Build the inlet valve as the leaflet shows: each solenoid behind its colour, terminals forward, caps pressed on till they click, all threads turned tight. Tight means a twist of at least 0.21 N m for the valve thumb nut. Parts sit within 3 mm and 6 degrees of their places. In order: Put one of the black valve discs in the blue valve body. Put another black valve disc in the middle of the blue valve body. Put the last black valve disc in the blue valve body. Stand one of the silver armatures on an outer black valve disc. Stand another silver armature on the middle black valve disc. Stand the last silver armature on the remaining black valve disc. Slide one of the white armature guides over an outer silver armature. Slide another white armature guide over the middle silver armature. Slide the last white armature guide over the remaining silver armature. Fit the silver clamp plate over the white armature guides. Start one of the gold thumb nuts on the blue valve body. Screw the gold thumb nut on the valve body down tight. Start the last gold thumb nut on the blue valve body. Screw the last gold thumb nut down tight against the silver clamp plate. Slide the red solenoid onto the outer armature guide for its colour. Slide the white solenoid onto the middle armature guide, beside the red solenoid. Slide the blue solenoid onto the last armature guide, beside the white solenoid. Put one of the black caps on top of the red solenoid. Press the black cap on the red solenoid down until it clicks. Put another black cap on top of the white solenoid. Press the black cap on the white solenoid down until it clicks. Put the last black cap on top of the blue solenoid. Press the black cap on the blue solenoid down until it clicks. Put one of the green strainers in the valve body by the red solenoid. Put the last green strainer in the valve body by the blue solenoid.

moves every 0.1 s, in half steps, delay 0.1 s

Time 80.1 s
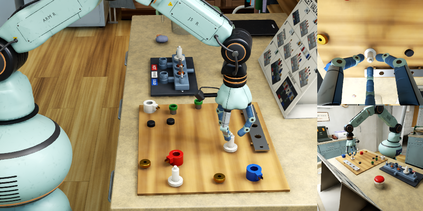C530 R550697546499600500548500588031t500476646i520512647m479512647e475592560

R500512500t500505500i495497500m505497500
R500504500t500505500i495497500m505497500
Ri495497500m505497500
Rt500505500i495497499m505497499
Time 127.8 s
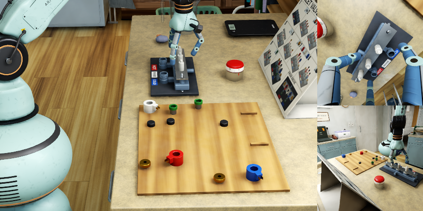C530 R521685655500600500400500498110t500468646i568540647m432539647e454587611

hold
R499482496t500497501i496497500m505497500
R497464486i491494500m510494500
R490458462500502500500i491495500m510494500
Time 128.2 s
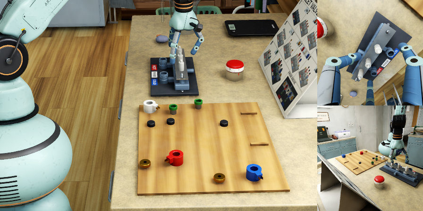C530 R521683655500600500400500498109t500468646i567539647m433539647e454586611

R484464434500506500500i491495499m510495499
R479480408499512501500i491495499m510495499
R474496393499516501500i491495499m510494500
R473506385499520501500i490494500m511493500
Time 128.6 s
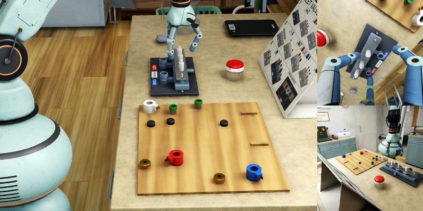C530 R518676641500600500400500503091t500465646i556532647m446531646e449576603

R474508384499524501500i489494500m511493500
R474508387497524500500i489494500m511494500
R472510384497524500500i489494500m511494500
R472510384500524500500i490494500m510494500
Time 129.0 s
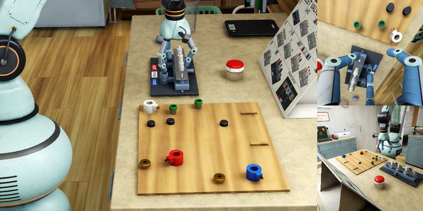C530 R513677616500600500402500519073t500465646i544525646m458524646e443567592

R474508384500524500500i490494500m509495500
R474508384497524500500i496497500m504498500
R473508385497524500500i496498500m503498500
R473508385499524501500t500502500m502499500
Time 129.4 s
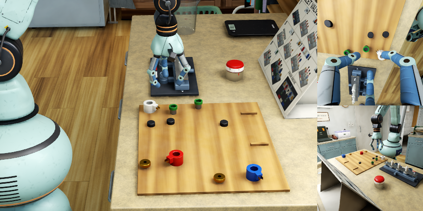C530 R507679590500600501407500537057t500465646i533519647m469518646e439562583

R473508385499524501500t500507498i492496498m507496498
R474510384497524500500t500502500i497498500m503499500
R473510383497524500500t500498500i499499500m499500500
R474508384499522501500t500496501i502501501m497502501
